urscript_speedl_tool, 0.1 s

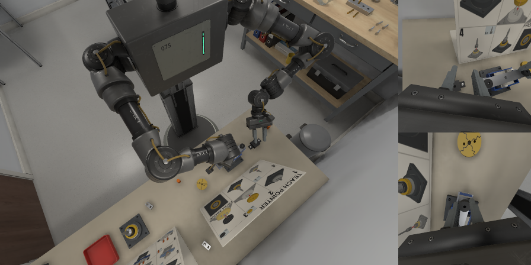R 64 907 218, 0 100 0, -89 0 45, 23. L 264 860 322, 14 71 -69, -98 0 -20, 35. Base. Camera 1837, -4 92 39, 100 4 0

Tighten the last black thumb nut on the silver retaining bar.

speedl(in_tool([-0.003, -0.003, 0.000, 0.00, 0.00, 2.07]), a=5) # right
rq_move(255) # right
speedl(in_tool([0.000, 0.000, 0.000, 0.00, 0.00, 0.00]), a=5) # left
rq_move(174) # left
set_base([0.000, 0.000, 0.00])
